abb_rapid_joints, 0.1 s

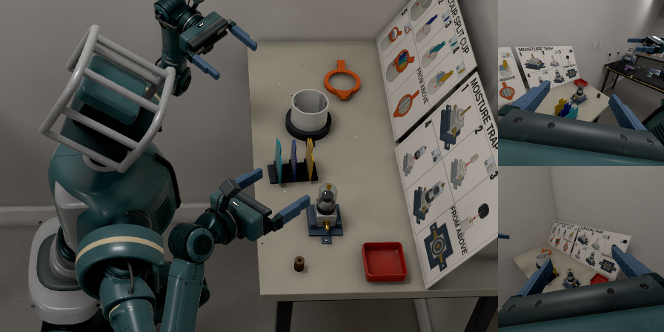R joints 80 80 -20 137 -85 57 23, 352 -195 1219, 79 59 -12, 61 -77 20, 110. L joints 35 53 38 137 -71 85 7, 308 246 1154, 65 -74 -17, -76 -64 -10, 110. Torso joints 264. Base. Camera 192 -1070 2274, 8 66 -75, 99 -10 1
T_ROB_R: MoveAbsJ [79.6,80.3,-19.6,136.7,-84.9,56.7,22.8], vmax, fine, tool0;
T_ROB_R: g_MoveTo 110.0;
T_ROB_L: MoveAbsJ [34.5,52.5,38.2,137.2,-70.7,85.5,6.6], vmax, fine, tool0;
T_ROB_L: g_MoveTo 110.0;
Set_torso [263.7];
Set_base [0.0,0.0,0.0];

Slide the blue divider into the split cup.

T_ROB_L: MoveAbsJ [34.5,52.5,38.2,137.2,-70.7,85.4,6.7], vmax, fine, tool0;
Set_base [5.9,13.4,-1.8];
